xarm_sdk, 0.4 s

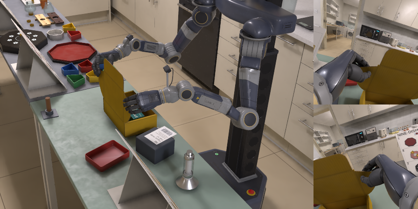R 644 -129 197, 45 74 -50, 89 -35 29, 11, tips 16 33 124, 21 57 126, 4 60 125, -13 58 122, -27 61 110. L 624 149 195, 55 -67 -50, -83 -47 -29, 8, tips 16 -33 124, 21 -55 126, 4 -58 125, -12 -58 122, -28 -60 109. Base. Camera 1152 1561 1118, -36 -77 -53, -91 41 2
right.set_servo_cartesian([644.3, -128.8, 196.5, 150.0, -54.9, 93.9])
right.set_gripper_position(97)
right.move_thumb(15.5, 32.7, 124.3)
right.move_index(20.6, 56.9, 125.7)
right.move_middle(4.5, 60.4, 125.1)
right.move_ring(-12.7, 57.8, 121.6)
right.move_little(-27.4, 60.9, 109.7)
left.set_servo_cartesian([623.9, 149.4, 195.5, -149.5, -54.8, -86.3])
left.set_gripper_position(71)
left.move_thumb(15.5, -33.1, 124.5)
left.move_index(21.0, -54.6, 126.1)
left.move_middle(4.2, -57.7, 125.4)
left.move_ring(-12.4, -58.2, 121.8)
left.move_little(-27.9, -59.9, 109.5)
base.move(0.0, 0.0, 0.0)

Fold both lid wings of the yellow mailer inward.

right.set_servo_cartesian([643.6, -128.4, 196.4, 150.6, -54.9, 92.9])
right.set_gripper_position(22)
right.move_thumb(14.7, 33.9, 124.5)
right.move_index(20.6, 49.9, 125.8)
right.move_middle(4.5, 52.7, 125.2)
right.move_ring(-12.7, 51.2, 121.7)
right.move_little(-27.5, 60.0, 108.7)
left.set_servo_cartesian([623.1, 149.3, 195.4, -150.1, -54.7, -85.3])
left.set_gripper_position(0)
left.move_thumb(15.7, -39.3, 123.4)
left.move_index(20.9, -50.2, 124.9)
left.move_middle(4.2, -54.1, 125.0)
left.move_ring(-12.4, -48.5, 121.9)
left.move_little(-27.4, -55.1, 109.2)
base.move(-0.1, 0.0, 0.0)
